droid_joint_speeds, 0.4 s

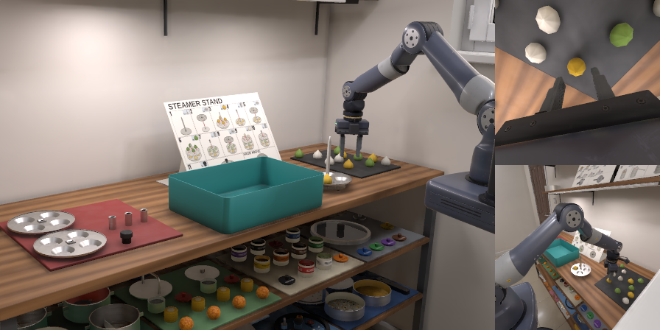R joints -3 63 57 0 60 30, 647 27 65, 0 0 -100, -46 -89 0, 46. Torso joints 533. Base. Camera -911 1352 543, 84 -48 -26, -49 -87 3

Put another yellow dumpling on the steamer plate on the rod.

[0.00, 0.05, -0.02, 0.00, -0.03, 0.00, 0.63, 0.000, 0.000, 0.000, 0.000]
